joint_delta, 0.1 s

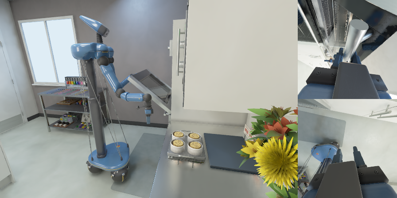R joints 41 28 68 1 -97 -41, 466 -545 67, 1 0 -100, 0 -100 0, 37. L joints 39 1 116 91 -84 24, 491 284 345, 69 -72 8, -9 3 100, 28. Torso joints 830. Base. Camera 355 -1758 663, 10 95 -30, 99 -11 -2

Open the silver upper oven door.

R497501499498500503500 L544463440516455412483 B500500500
